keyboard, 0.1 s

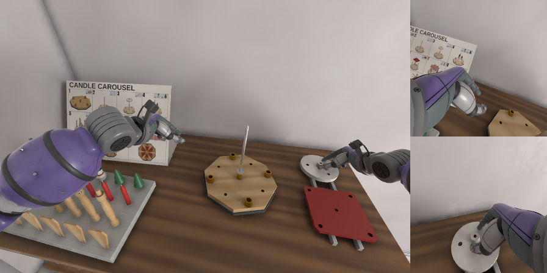R 424 463 472, -45 81 39, 66 1 75, 22, tips 15 21 124, 15 73 125, 6 43 74, -10 40 66. L -78 323 442, 67 69 26, 37 -1 -93, 14, tips 15 -26 124, 15 -67 126, 7 -44 74, -10 -40 66. Base. Head 9 36. Camera 1313, 0 59 81, 100 0 0

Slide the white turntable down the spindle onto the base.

R> f2 x6 thumb 0 2 0 index 0 -2 0 L> x1
